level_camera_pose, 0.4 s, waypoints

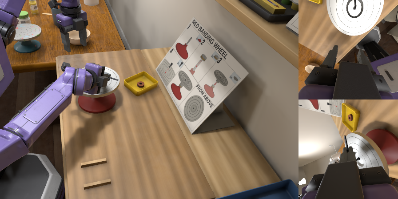R -111 581 758, 32 50 81, -18 87 -47, 4. L -234 515 855, 0 100 0, -68 0 -73, 60. Camera 1551, 6 67 74, 100 -8 0
R472645440532550581482587453004 L441629464500600500432500427060

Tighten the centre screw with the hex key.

R471645438544550575474586457000 L442629464500600500432500427060
